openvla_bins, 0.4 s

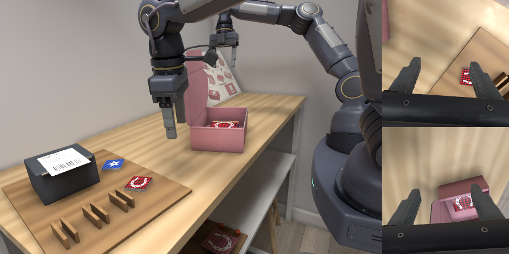R 135 -259 968, 0 99 14, 90 6 -44, 70. L -33 -4 531, 9 90 43, -22 44 -87, 68. Base. Camera 303, -6 -94 -33

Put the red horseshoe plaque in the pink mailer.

128 128 128 128 128 128 163 71 154 110 109 128 132 157 128 128 128
